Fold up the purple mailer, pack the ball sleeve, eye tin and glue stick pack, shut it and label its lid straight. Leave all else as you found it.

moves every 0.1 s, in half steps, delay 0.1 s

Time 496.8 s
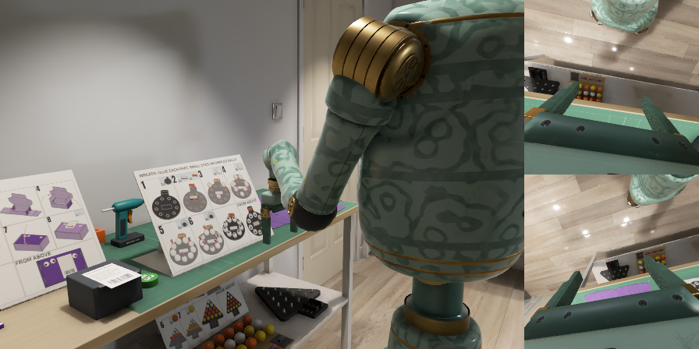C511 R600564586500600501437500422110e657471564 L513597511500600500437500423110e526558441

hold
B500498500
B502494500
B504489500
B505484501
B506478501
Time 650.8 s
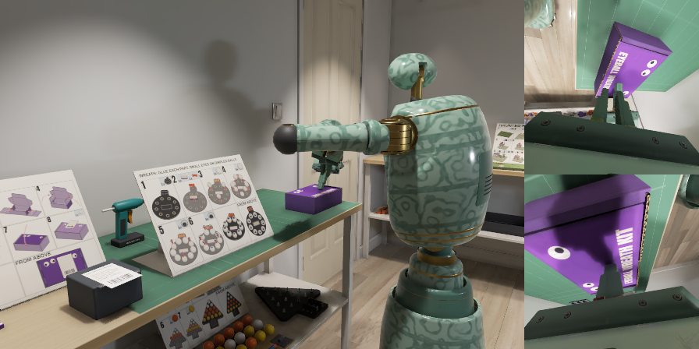C511 R559599666469587461579500439000e641548720 L559577643498584554418468547013e520533553

L379446473497488556505
L379442471497486556500
L383440469497488554503
L401448472497490548500
L423460478497492538500
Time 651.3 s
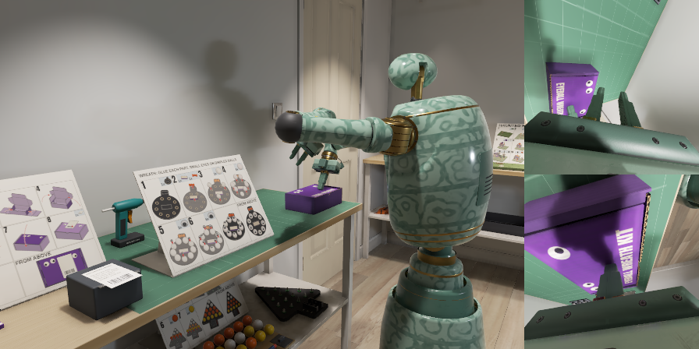C511 R559599666469586461579501438000e641548720 L528563635453573550438433541026e522525543

L456476489497494522500
L484492498
hold
L500500500
R502504500
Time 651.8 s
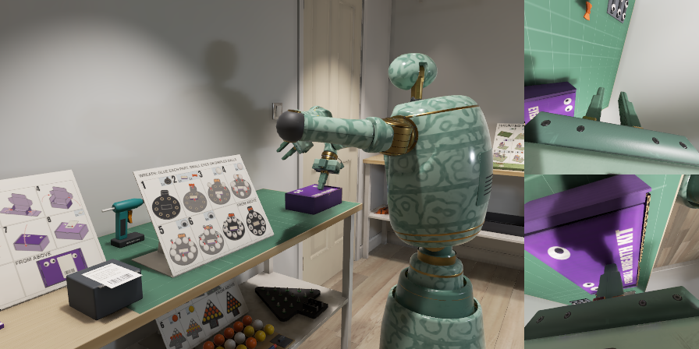C511 R559599666469586461579501438000e641548720 L517557632439565546449424540026e522524540

R502480502
R506446504
R518416512504504498500
R534410521508508494500e522426517
R561430535516514486500
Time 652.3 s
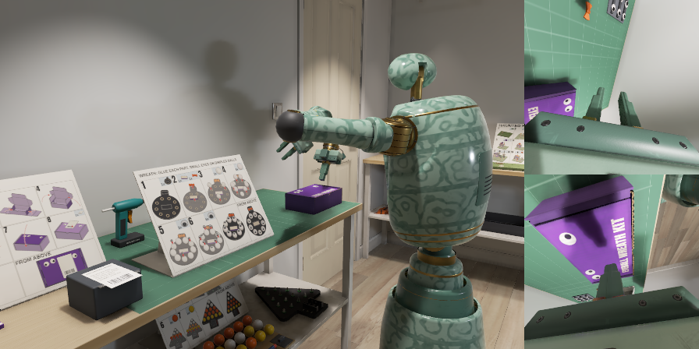C511 R562586668469588463577501437000e642542722 L517557632439565546449424539026e522524540

R587454550522522481500
R599466556527524479500
R601468556527524477500
R601468556527526477500
R599470554527524477500
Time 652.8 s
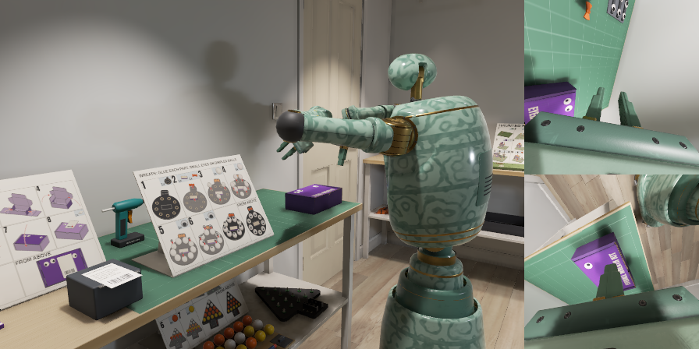C511 R585575681480597488563504423000e656523726 L517557632439565546449424539026e522524540

R587474546522520481500
R567478536518516484500
R538488521512510490500
R514496506504504494500
hold
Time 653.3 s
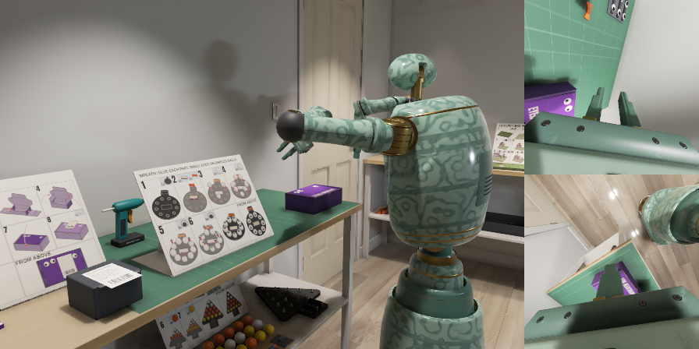C511 R602570691491599506552510415000e668513726 L517557632439565546449424539026e522524540

hold
R500498500
B499504500
B498511501
B497520501
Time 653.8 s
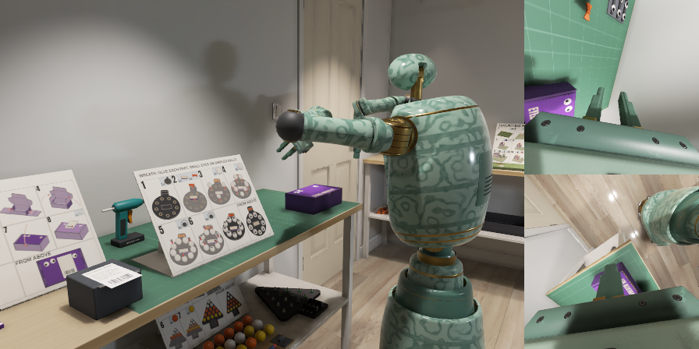C511 R602570690492599506552509415000e668513725 L517557632439565546449424540026e522524540

B496528502
B494534502
B493540502
B493546502
B492550503
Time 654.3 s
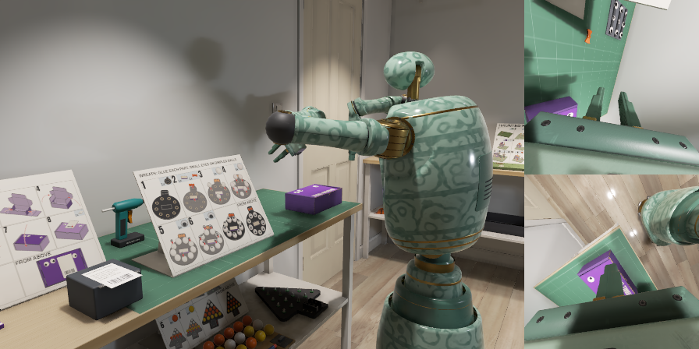C511 R593569674492599506553509415000e659513711 L508557615439565546449424539026e514524524

B491553503
B491555503
B491554503
B491553503
B492551503
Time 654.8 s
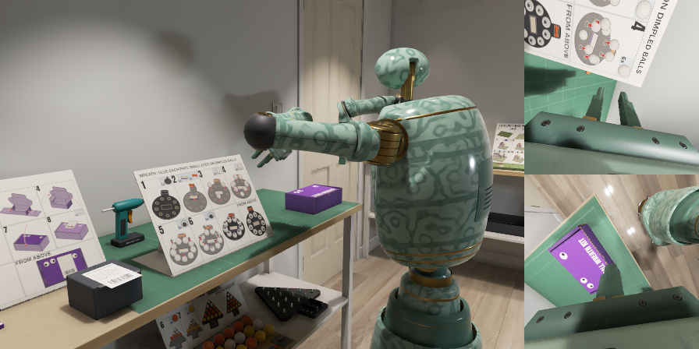C511 R577569647492599506554509416000e644513686 L493557587439565545448424539026e501524498

B492547503
B493542503
B494536502
B495529501
B497521501
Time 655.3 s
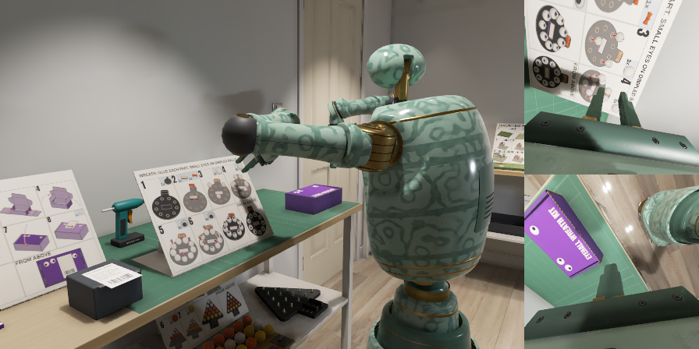C511 R566569626492599506554509417000e631513664 L482557565438565545448424538026e491524474

B498513501
hold
hold
hold
hold
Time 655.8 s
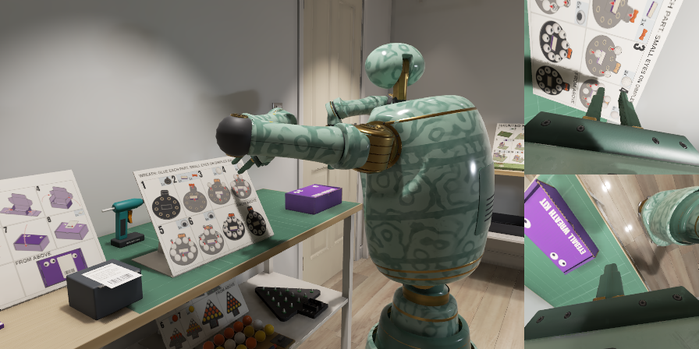C511 R564569622492599506555509417000e628513658 L480557561438565544448424538026e488524468

hold
hold
hold
L483504472
L461510441
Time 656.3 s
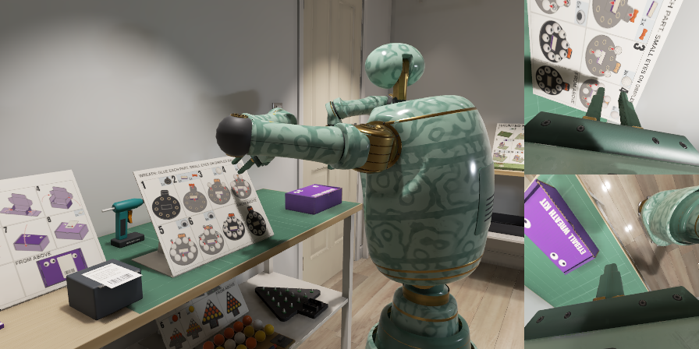C511 R564569622492599506555509417000e628513658 L480557560438565545448424538026e488524469

L446516417
L440518403
L441518395
L443518393
L449518389
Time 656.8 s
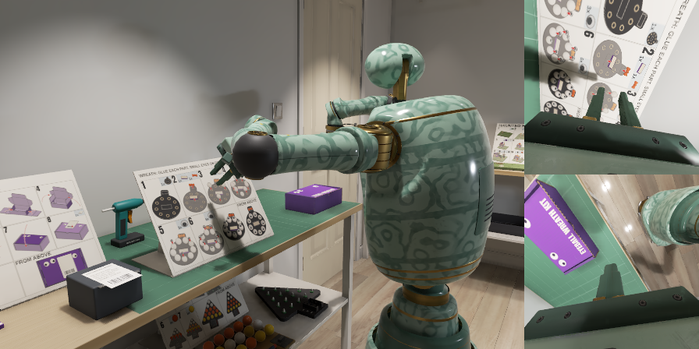C511 R563569622492599506555509417000e628513658 L465562536438565545448424538026e499532442

L457518387
L463518385
L465518383e588510434
L467518381e585512448
L467518383e579512456
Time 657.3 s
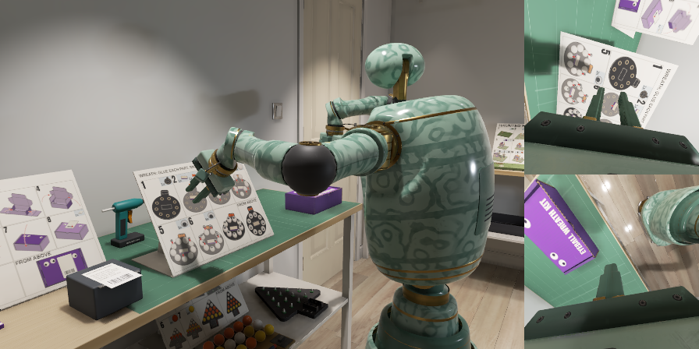C511 R564569622492599506555509417000e628513658 L453567505438565545448424538026e522535419

L467518383500500502500
L467516383
L469518381
L467518383e536512489
L467518383e522520495
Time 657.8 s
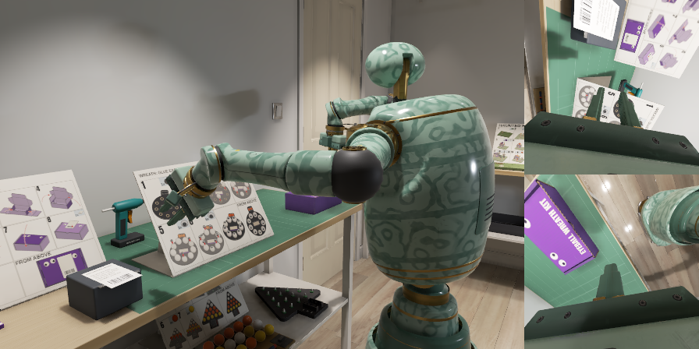C511 R563569622492599506555509417000e628513658 L444572473438564545448423537026e540536411

L467522383e510518498
L469536393e498522502
L470556411
L477566449
L486566484
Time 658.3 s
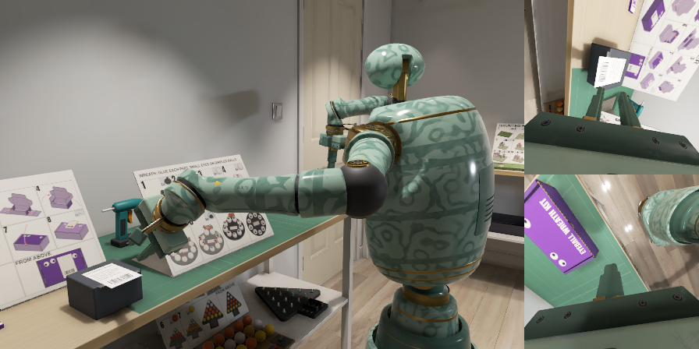C511 R563569621492599506555509417000e628513658 L435583445438564546448423537026e542542411

L496540500
L500514502
hold
hold
L494508504
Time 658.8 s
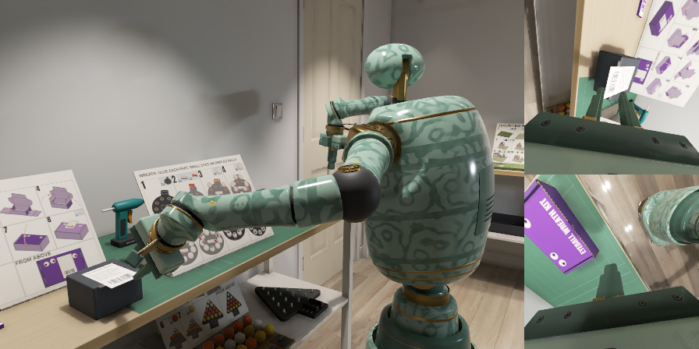C511 R563569622492599506555509417000e628513658 L434590445438564545448423538026e540544412

L488520510
L484524514
L482522514
L482518514500498500500
L482516514
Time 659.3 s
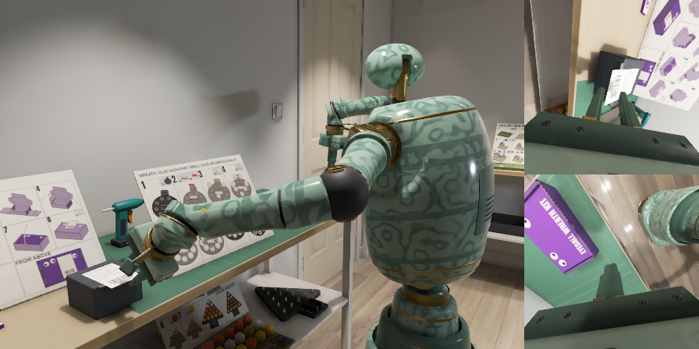C511 R563569622492599506555509417000e628513658 L430596448438564545448423538026e535544414

L486514512
L490508508
L494496506
L496484502
L498480502
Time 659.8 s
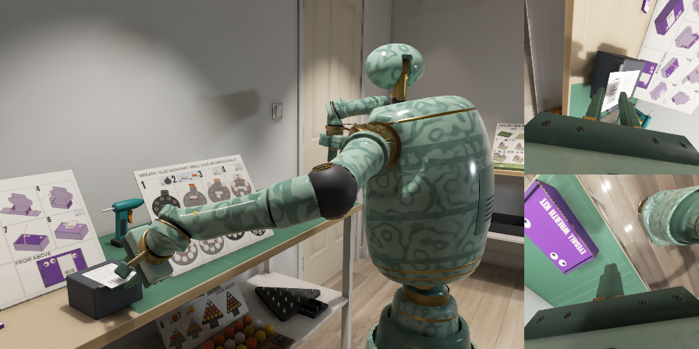C511 R563569622492599506555509417000e628513658 L427597450438564545448423537026e531544416

L498480502
L498488502
hold
hold
L500498500500500500474
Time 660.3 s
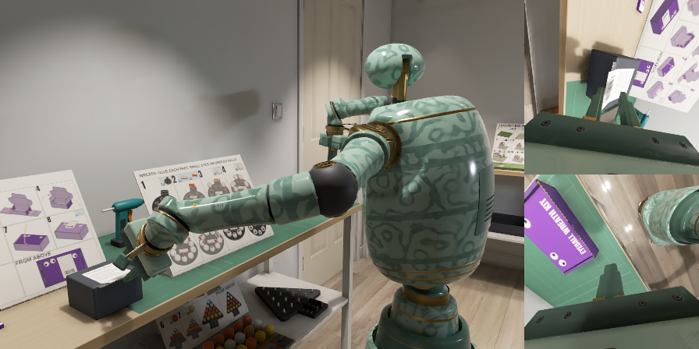C511 R563569622492599506555509417000e628513658 L427594451438564545448423537026e531543415

hold
hold
hold
hold
hold
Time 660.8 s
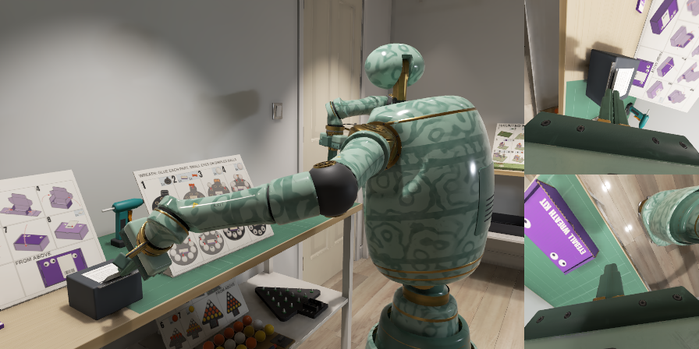C511 R564569622492599506555509417000e628513658 L426594451438564545448423537000e531543415

L498492502
L496480504
L492466508
L486462510
L484456512
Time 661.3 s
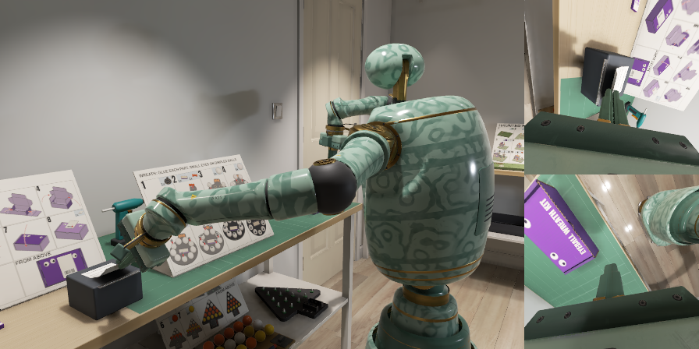C511 R564569622492599506555509417000e628513658 L425589452438565545448424538000e530542416

L482452514
L484446512
L488440510
L494432506
L500432500
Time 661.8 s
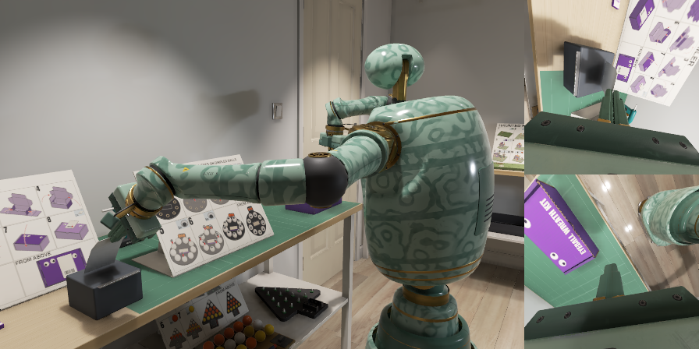C511 R563569622492599506555509417000e628513658 L421575455438565544448424538000e527539417

L502456498
hold
hold
hold
L521496525498500498500e510506494
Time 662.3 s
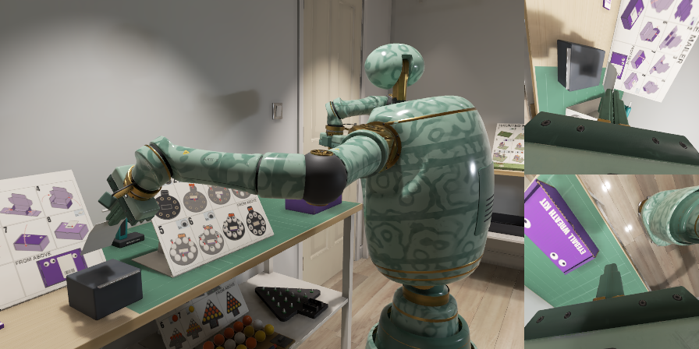C511 R563569622492599506555509417000e628513658 L421567454438565544448424538000e526538417

L545494549496502494500e518504490
L562494568494502490500e518500490
L572494578492500488500e514494494
L574494584490500488500e504494498
L576494586490502486500e496494502
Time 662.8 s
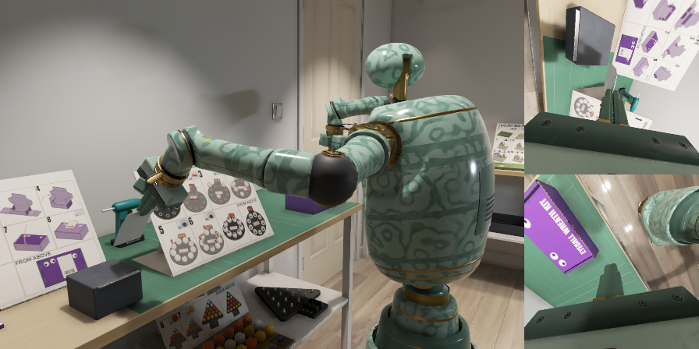C511 R564569621492600506555509417000e628513658 L435566470443571541442430542000e530538415

L576494586492502486500
L576494584492502486500
L578494586490502486500
L578494586490500486500
L578494586492500486500
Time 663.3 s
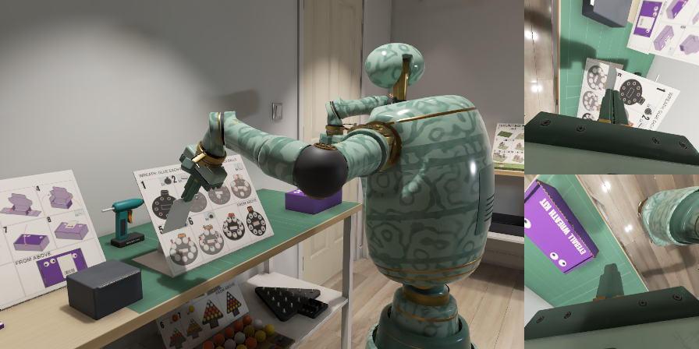C511 R563569622492599506555509417000e628513658 L456565493452581534435441548000e527535417

L578494586492502486500
L576494586490502486500
L578494586490502486500
L578494586490502486500e422482574
L578494584490500486500e424472586
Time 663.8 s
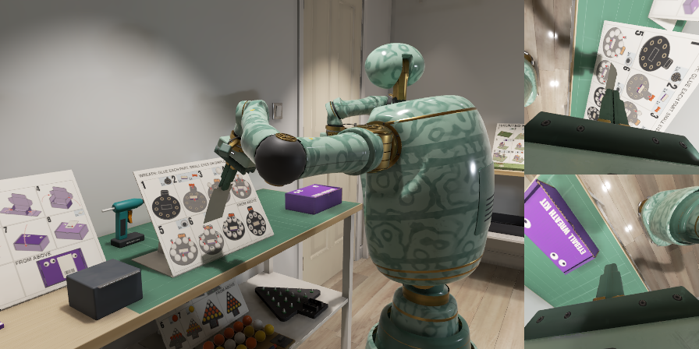C511 R563569622492599506555509417000e628513658 L476563515462588528429453552000e510532429

L578492584490500486500e428466598
L578492584490502486500e435464606
L576492584492502488500e449456613
L574492582492500488500
L566492570492500488500
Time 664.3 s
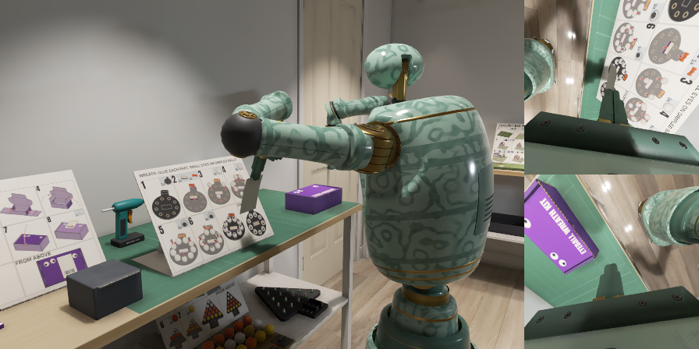C511 R563569622492599506555509417000e628513658 L497561538472594520424466556000e492523456

L553494553494502490500
L529498529
L510498508
hold
hold
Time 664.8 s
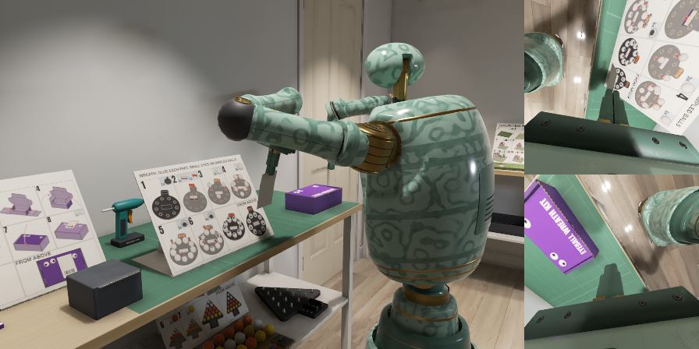C511 R563569622492599506555509417000e628513658 L506560547477596516423472557000e489516473

hold
hold
B501498500
B502490500
B505479499
B507467498
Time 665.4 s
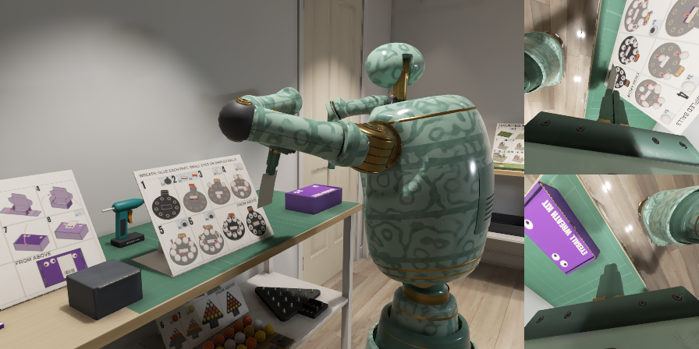C511 R564569624492599506555510417000e629513660 L507560550478596517423472557000e489516474

B509457497
B511450497
B513444497
B514439497
B514436497
